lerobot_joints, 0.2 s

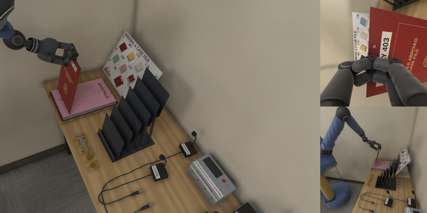R joints -19 137 7 128 -74 -29 28, 657 -671 297, 44 -72 -53, -29 45 -85, 0, tips 0 3 161, 15 -26 119, -15 -26 118. Torso joints 576. Base. Camera -248 -946 1014, 67 -13 -73, -1 -98 18
{"j1.pos": -18.7, "j2.pos": 137.2, "j3.pos": 7.4, "j4.pos": 127.8, "j5.pos": -74.3, "j6.pos": -28.6, "j7.pos": 27.6, "grip.pos": 0, "thumb_x.pos": 0.0, "thumb_y.pos": 3.3, "thumb_z.pos": 161.3, "index_x.pos": 15.2, "index_y.pos": -26.0, "index_z.pos": 118.7, "middle_x.pos": -15.2, "middle_y.pos": -26.0, "middle_z.pos": 118.3, "t1.pos": 575.7, "forward.pos": 0.0, "left.pos": 0.0, "turn_left.pos": 0.0}

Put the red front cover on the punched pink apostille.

{"j1.pos": -17.3, "j2.pos": 132.9, "j3.pos": 7.0, "j4.pos": 122.6, "j5.pos": -70.8, "j6.pos": -23.9, "j7.pos": 18.2, "grip.pos": 0, "thumb_x.pos": 0.0, "thumb_y.pos": 16.0, "thumb_z.pos": 150.8, "index_x.pos": 15.2, "index_y.pos": -27.8, "index_z.pos": 119.5, "middle_x.pos": -15.2, "middle_y.pos": -27.9, "middle_z.pos": 118.3, "t1.pos": 575.8, "forward.pos": 0.0, "left.pos": 0.0, "turn_left.pos": 0.0}
